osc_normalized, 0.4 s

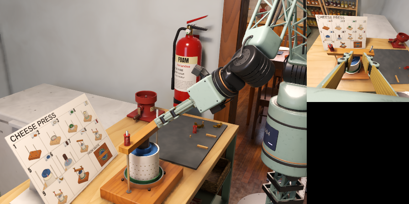R 763 392 1155, 56 -51 -65, -69 -73 -2, 38. Base. Camera 938 1283 1582, -14 -92 -38, -99 15 1

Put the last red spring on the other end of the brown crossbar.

[-0.353, -0.404, -0.222, 0.019, 0.017, -0.121, 0.57, 0.000, 0.000, 0.000]
